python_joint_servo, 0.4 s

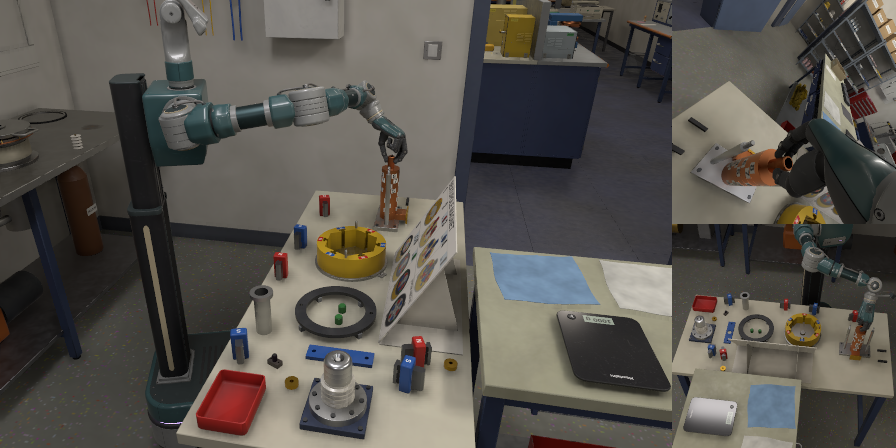R joints 100 10 -104 69 66 -84 79, 680 -5 1019, -6 -15 -99, 93 -36 0, 13, tips 14 32 124, 23 58 125, 6 61 125, -10 43 56, -22 42 51. Torso joints 697. Base. Camera 264 -1552 1601, 13 88 -46, 99 -15 0
arm.servo_j([1.752, 0.180, -1.817, 1.206, 1.147, -1.457, 1.383])
arm.gripper.move(0.013)
arm.move_thumb(0.014, 0.032, 0.124)
arm.move_index(0.023, 0.058, 0.125)
arm.move_middle(0.006, 0.061, 0.125)
arm.move_ring(-0.010, 0.043, 0.056)
arm.move_little(-0.022, 0.042, 0.051)
torso.move(0.697)
base.move(0.000, 0.000, 0.000)

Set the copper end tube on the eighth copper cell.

arm.servo_j([1.759, 0.180, -1.811, 1.201, 1.152, -1.464, 1.373])
arm.gripper.move(0.000)
arm.move_thumb(0.015, 0.050, 0.118)
arm.move_index(0.022, 0.053, 0.123)
arm.move_middle(0.005, 0.051, 0.120)
arm.move_little(-0.021, 0.041, 0.052)
